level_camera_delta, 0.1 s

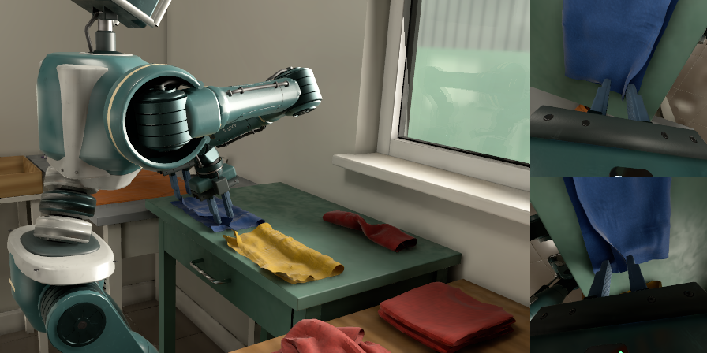R -87 437 1349, 26 95 18, 79 -31 53, 26. L -217 437 1551, 18 97 13, -80 23 -55, 26. Base. Camera 1291, 1 24 97, 100 -4 0

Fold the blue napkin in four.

R492486494497500504500 L493484495496500506500
